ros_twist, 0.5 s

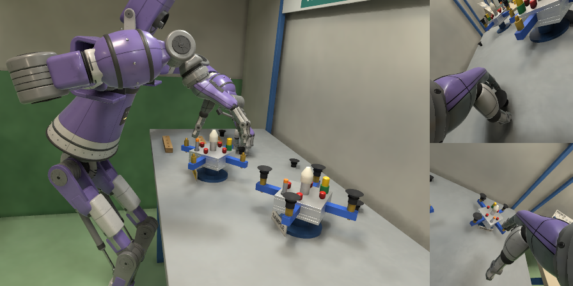R 433 -369 250, 0 0 -100, 100 0 0, 96, tips 15 -12 123, 21 106 124, 4 106 125, -13 107 122. L 480 218 15, 0 0 -100, -63 78 0, 33, tips 15 -12 125, 15 -78 126, 6 -44 73, -10 -40 66. Base. Camera 502 -1101 468, -10 95 -31, 99 13 6

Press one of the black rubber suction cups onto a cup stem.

right_twist: {linear: {x: 0.000, y: 0.000, z: 0.000}, angular: {x: 0.00, y: 0.00, z: 0.00}}
right_gripper: {position: 0.096}
right_thumb: {thumb_x: 0.000, thumb_y: 0.000, thumb_z: 0.000}
right_index: {index_x: 0.000, index_y: 0.000, index_z: 0.000}
right_middle: {middle_x: 0.000, middle_y: 0.000, middle_z: 0.000}
right_ring: {ring_x: 0.000, ring_y: 0.000, ring_z: 0.000}
left_twist: {linear: {x: 0.000, y: 0.000, z: 0.000}, angular: {x: 0.00, y: 0.00, z: 0.00}}
left_gripper: {position: 0.022}
left_thumb: {thumb_x: 0.000, thumb_y: -0.018, thumb_z: 0.000}
left_index: {index_x: 0.000, index_y: 0.021, index_z: 0.000}
left_middle: {middle_x: 0.000, middle_y: 0.000, middle_z: 0.000}
left_ring: {ring_x: 0.000, ring_y: 0.000, ring_z: 0.000}
cmd_vel: {linear: {x: 0.000, y: 0.000}, angular: {z: 0.000}}
